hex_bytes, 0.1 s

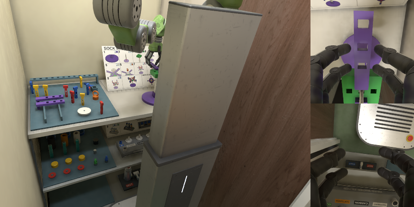R 177 804 937, 10 98 -18, -80 -3 -60, 50, tips 18 -33 147, 18 33 147, -18 33 147, -18 -33 147. L 44 416 1240, -1 100 4, 91 0 41, 35, tips 18 25 146, 18 -25 147, -18 -25 147, -18 26 147. Base. Camera 1469, 6 49 87, 99 -13 0

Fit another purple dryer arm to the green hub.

8008008008008008009A180080080080080080080080080080080080080A7E67A5800800800B9C800800800800800800800800800800800800800800800
